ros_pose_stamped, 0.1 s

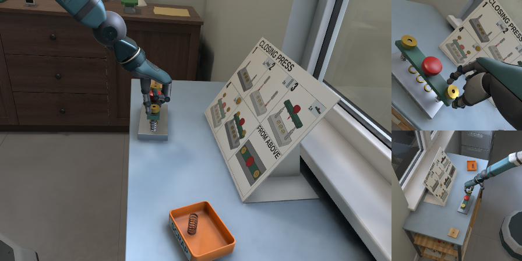R 629 -133 99, 0 0 -100, 97 -25 0, 10, tips -3 29 125, 32 62 125, 6 44 70. Camera 287 -837 502, 49 71 -51, 85 -51 10
pose: {position: {x: 0.6294, y: -0.1326, z: 0.0990}, orientation: {x: -0.791, y: -0.612, z: 0.000, w: 0.000}}
gripper: {position: 0.0098}
thumb: {thumb_x: -0.0026, thumb_y: 0.0285, thumb_z: 0.1249}
index: {index_x: 0.0321, index_y: 0.0623, index_z: 0.1254}
middle: {middle_x: 0.0064, middle_y: 0.0442, middle_z: 0.0699}

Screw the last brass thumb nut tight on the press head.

pose: {position: {x: 0.6293, y: -0.1328, z: 0.0990}, orientation: {x: -0.792, y: -0.611, z: 0.002, w: 0.000}}
gripper: {position: 0.0000}
thumb: {thumb_x: 0.0064, thumb_y: 0.0415, thumb_z: 0.1239}
index: {index_x: 0.0261, index_y: 0.0503, index_z: 0.1224}
middle: {middle_x: 0.0063, middle_y: 0.0442, middle_z: 0.0699}
